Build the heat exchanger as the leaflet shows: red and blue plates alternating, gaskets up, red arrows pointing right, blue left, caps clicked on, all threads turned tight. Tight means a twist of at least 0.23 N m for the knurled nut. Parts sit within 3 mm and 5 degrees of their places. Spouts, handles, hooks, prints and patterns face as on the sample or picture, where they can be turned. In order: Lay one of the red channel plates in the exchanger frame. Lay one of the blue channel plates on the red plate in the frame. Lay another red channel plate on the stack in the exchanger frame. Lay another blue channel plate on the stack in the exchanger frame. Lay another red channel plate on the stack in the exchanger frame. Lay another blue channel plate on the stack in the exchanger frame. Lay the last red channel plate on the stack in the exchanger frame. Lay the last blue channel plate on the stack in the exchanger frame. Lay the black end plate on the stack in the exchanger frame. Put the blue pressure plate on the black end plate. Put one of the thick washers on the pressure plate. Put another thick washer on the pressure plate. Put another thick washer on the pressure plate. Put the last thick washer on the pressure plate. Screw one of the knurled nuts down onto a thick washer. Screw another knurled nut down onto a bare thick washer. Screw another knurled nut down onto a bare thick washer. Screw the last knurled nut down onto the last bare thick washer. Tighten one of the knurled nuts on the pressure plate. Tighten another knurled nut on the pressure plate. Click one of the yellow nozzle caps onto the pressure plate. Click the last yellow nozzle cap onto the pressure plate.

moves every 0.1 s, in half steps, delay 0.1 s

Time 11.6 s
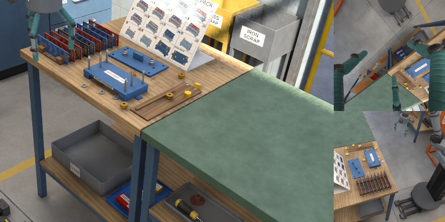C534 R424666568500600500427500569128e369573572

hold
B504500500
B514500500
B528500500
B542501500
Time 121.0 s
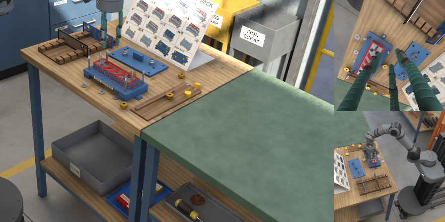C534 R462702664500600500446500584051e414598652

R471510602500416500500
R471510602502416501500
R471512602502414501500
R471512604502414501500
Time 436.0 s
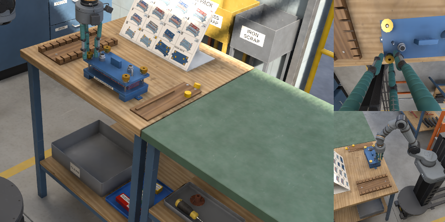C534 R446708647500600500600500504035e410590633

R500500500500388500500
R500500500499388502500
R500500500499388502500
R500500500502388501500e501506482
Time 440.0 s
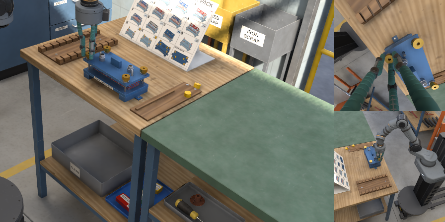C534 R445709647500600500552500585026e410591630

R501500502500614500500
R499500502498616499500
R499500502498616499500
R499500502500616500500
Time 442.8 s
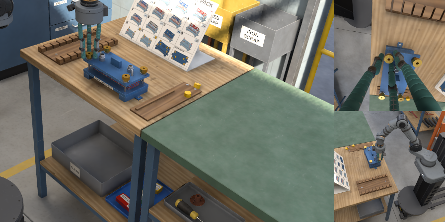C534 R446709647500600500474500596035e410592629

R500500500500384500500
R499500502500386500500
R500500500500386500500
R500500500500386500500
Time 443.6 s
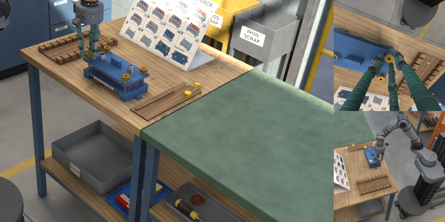C534 R445709647500600500410500456035e410593627

R500500500500390500500
R502500501500408500500
R502500501500438500485
R500500500500490500500
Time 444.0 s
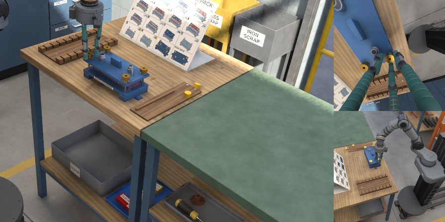C534 R446709647500600500468500405035e410594626

R498500499500540500500
R499500502500580500500e499502498
R499500502500604500500
R499500502500616500500
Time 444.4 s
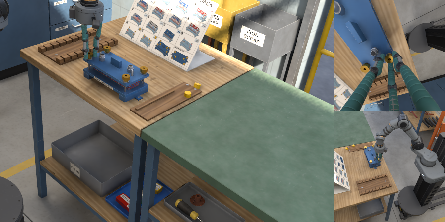C534 R446709646500600499449500414027e410594626

R499500502500618500500
R499500504500616500490
R499500504500616500500
R501500504501616498500
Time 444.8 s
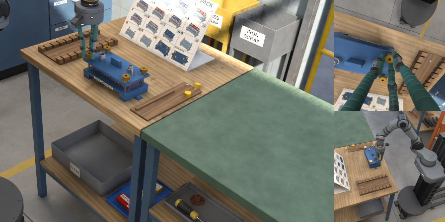C534 R446709646500600500401500484026e410593627

R501500504501616498500
R501500504501616498500
R501500504501616498500
R501500504501616498500
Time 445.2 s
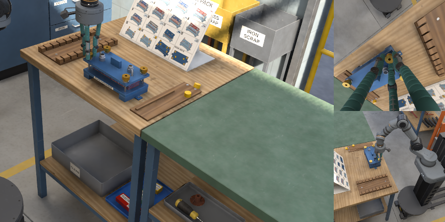C534 R445709646500600500425500566026e410592628

R501500502501616498500
R501500502501616498500
R501500502501616498500
R501500502501616498500e497498503
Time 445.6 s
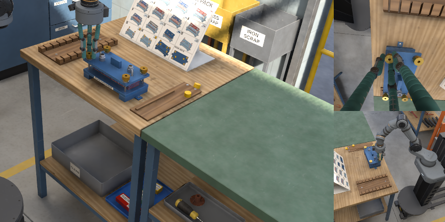C534 R445709646499600500503500600026e410592630

R501500502501616498500
R501500502499616498500
R501500502499616498500
R501500502499616498500
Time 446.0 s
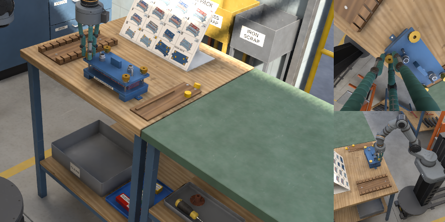C534 R445709647500600500571500570026e410591631

R502498501500616500500
R502498501500616500500
R500498500500614500500
R499498502500616500500e500498506
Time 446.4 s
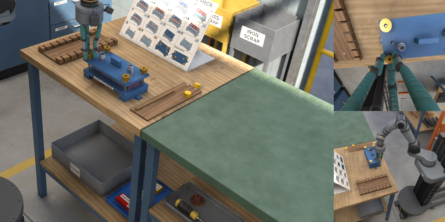C534 R446709647500600500598500479026e410590634

R499498502498612499500
R499498502498592499500
R499498502500566500500
R499498502500536500500
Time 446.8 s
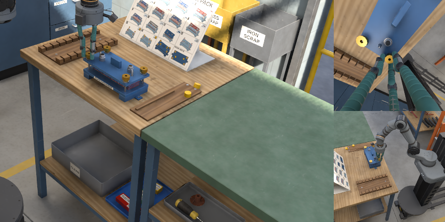C534 R446709647500600500553500415026e410590635

hold
hold
R499498502500474500510
R499498502500446500509
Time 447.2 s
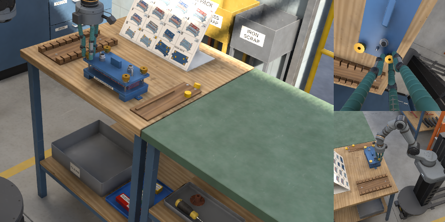C534 R446709647500600500538500408026e410590636

R499498502500416500500
R500500500500394500500
R501502498500386500500
R501500498500384500500
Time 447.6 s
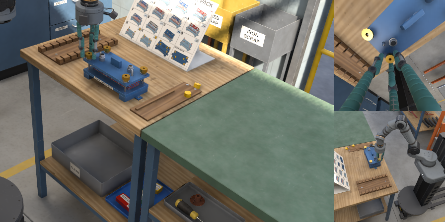C534 R446709647500600500577500436035e410590635

R500500500500386500500
R500500500500384500500e501504484
R500500500500384500500
R499500498501384502500
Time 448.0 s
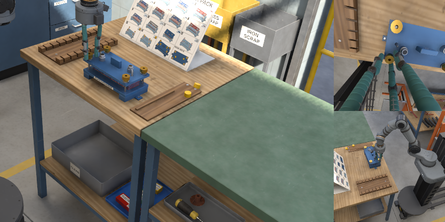C534 R446709647501600500596499529035e410591632

R500500500501384502500
R499500502500384500500
R500500500500384500500
R500500500500384500500
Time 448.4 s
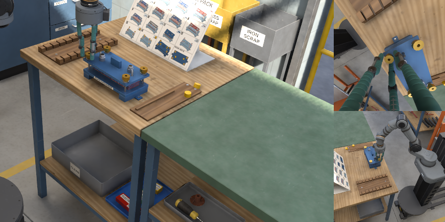C534 R446709647500600500538500592035e410591630

R500500500500386500500
R500500500499384502500
R500500500499384502500
R500502500501384502500
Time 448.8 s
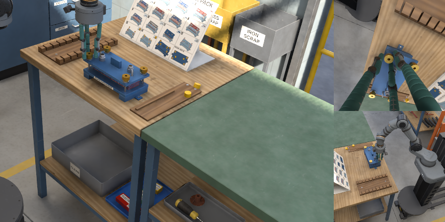C534 R446709647501600500463500593035e410592629

R501500498502384501500
R500500500500384500500
R500500500500384500500
R500500500500384500500
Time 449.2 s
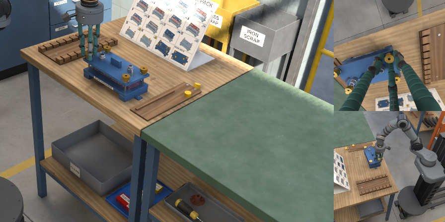C534 R446709647500600500405500531035e410593628

R500500500500384500500
R500500500500384500500e498508491
R500500500499384502500
R500500500500388500500
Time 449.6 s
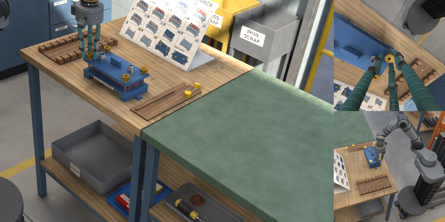C534 R446709647500600500422500437035e410594626

R500500500500408500500
R500500500500438500485
R500500500500490500500
R500500500500540500500
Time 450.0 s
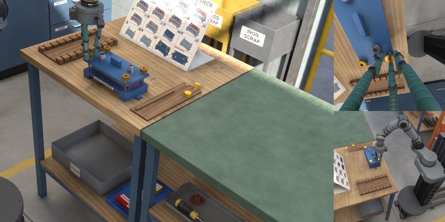C534 R446709647500600500476500403035e410594626

R500500500500580500500
R499500502500604500500
R499500502500614500500
R499500502500616500500
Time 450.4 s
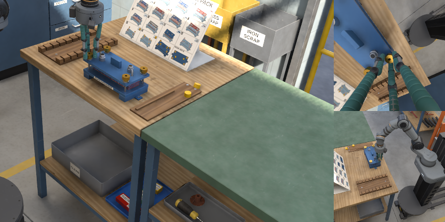C534 R446709647500600500434500425027e410594626

R499500502500616500490
R499500502500616500500
R499500504500616500500e500500500
R499500504500616500500
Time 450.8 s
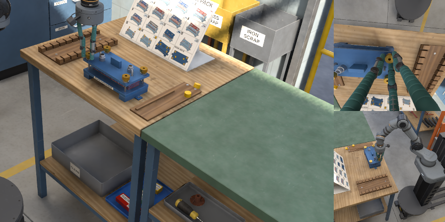C534 R446709646500600500400500503026e410593627

R501500504501616498500
R501500504501616498500
R501500504500616500500
R501500504500616500500
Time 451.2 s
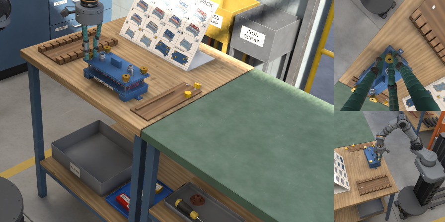C534 R445709646500600500431500572026e410592628

R501500504501616498500
R501500502501616498500
R501500502501616498500
R501500502501616498500
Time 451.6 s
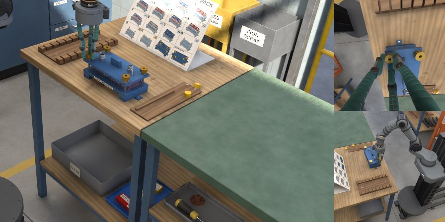C534 R445709646500600500523500597026e411592630

R501500502501616498500
R501500502498616499500
R501500502498616499500
R501500502499616498500e496498505
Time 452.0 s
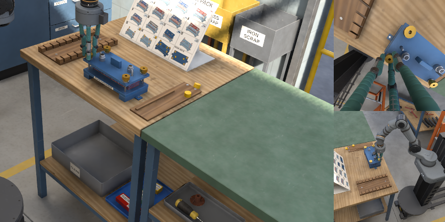C534 R445709647500600500589500545026e411591632

R501500502499616498500
R502500501500616500500
R500500500500618500500
R500500500500612500500
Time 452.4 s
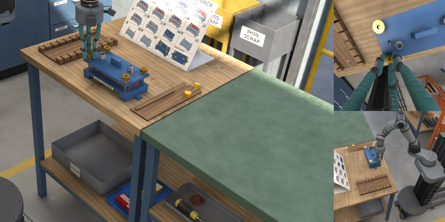C534 R445709647500600500596500471026e411591633

R499498502500592500500
R499498502498566499500
R499498502498536499500
R499498502500514500500
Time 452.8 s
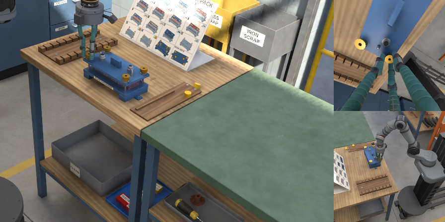C534 R446709647500600500546500411026e410590635

hold
hold
R499498502500476500510
R499498502500448500509
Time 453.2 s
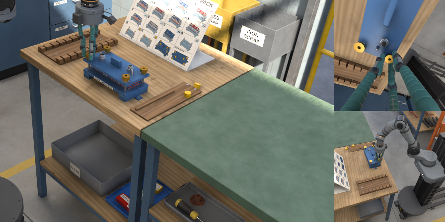C534 R446709647500600500540500408026e410590636

R500498500500418500500
R501500498500398500500
R501502498500388500500
R500502500500386500500
